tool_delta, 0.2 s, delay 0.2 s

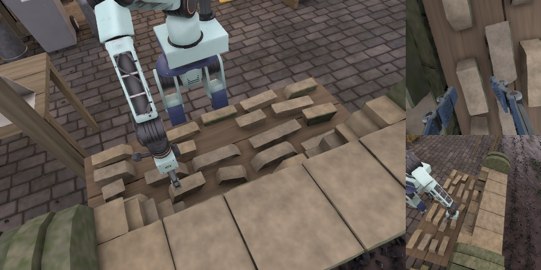R -183 782 377, 1 100 -1, -40 2 92, 68. Base. Camera 919, -8 81 58, 100 10 0

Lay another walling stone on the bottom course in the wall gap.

R597535512499501498500 B500500500
